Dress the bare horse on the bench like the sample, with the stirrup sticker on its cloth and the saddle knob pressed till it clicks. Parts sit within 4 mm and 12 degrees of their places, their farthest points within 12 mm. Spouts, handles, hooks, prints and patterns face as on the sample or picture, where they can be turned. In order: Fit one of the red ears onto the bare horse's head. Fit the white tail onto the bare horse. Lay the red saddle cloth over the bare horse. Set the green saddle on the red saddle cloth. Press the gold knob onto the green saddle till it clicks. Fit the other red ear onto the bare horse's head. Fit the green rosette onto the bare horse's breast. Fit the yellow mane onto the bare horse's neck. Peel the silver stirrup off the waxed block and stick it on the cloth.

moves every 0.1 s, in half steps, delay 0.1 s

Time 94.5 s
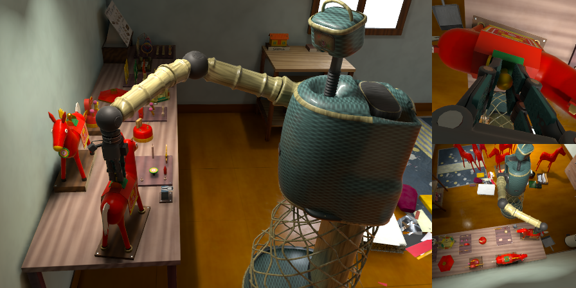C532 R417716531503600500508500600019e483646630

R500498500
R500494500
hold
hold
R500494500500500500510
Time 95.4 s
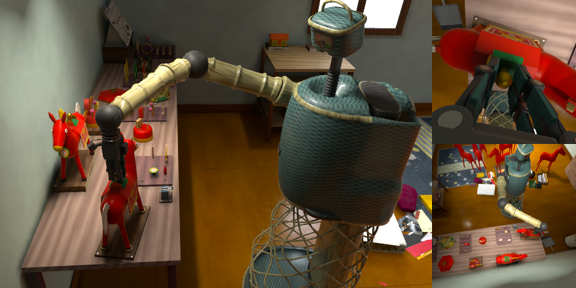C532 R417715531503600500508500600025e483646630

R502488499
R503480501500500500513
R501474502
R502464503
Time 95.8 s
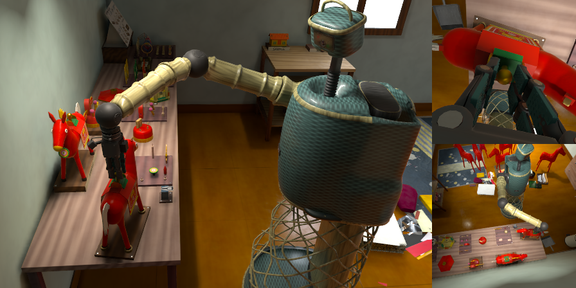C532 R418712531503600500508500600030e483645630

R508450505499498503500
R524448514500496507500
R547456533498492513500
R566476552497492515500
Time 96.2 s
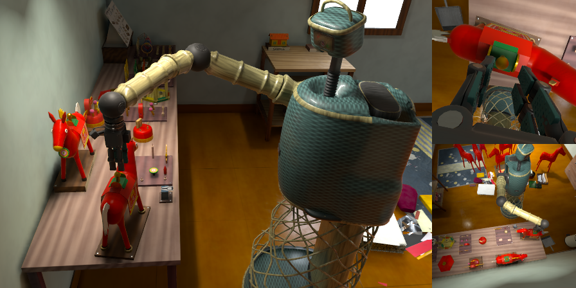C532 R423701534497600499505501600038e487636638

R578496565497492515500
R579516572499490514500
R573530576498490513500
R562540582498492513500e533502606
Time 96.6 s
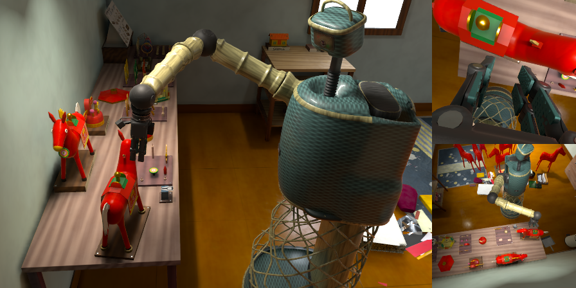C532 R437702547487599498499502600038e492630655

R546548586498492513500e531512600
R534556589499490514500e532520597
R523560591499490514500
R516562590499492514500
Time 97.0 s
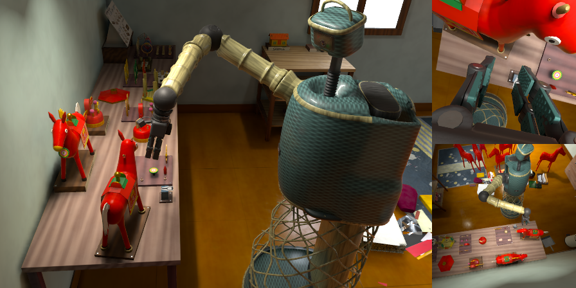C532 R447715569474596494491503600038e501633683

R509562590497492515500
R505564588497490515500
R504564589497490515500
R506564592499490517500e549548587
